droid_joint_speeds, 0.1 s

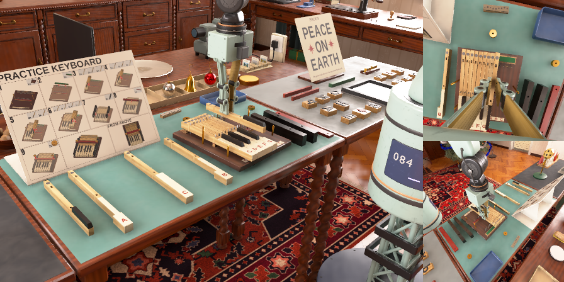R joints 58 37 126 1 16 28, 348 -517 106, 0 0 -100, -100 -6 0, 11. Torso joints 166. Base. Camera 1240 386 624, -60 -66 -45, -75 66 3

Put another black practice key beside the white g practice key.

[0.00, 0.08, 0.00, 0.00, -0.08, 0.00, 1.00, 0.000, 0.000, 0.000, 0.00]
